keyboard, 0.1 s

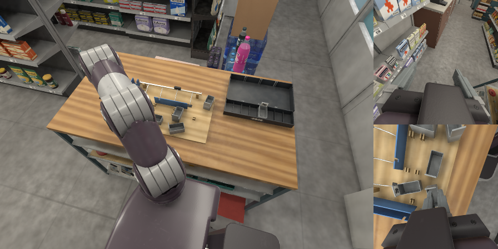R -257 735 540, 27 96 4, 16 0 -99, 14. L -489 528 -365, -87 50 4, 5 0 100, 94. Base. Head -75 58. Camera 1711, 0 85 53, 100 0 0

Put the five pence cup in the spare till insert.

R> a4 s1 l1
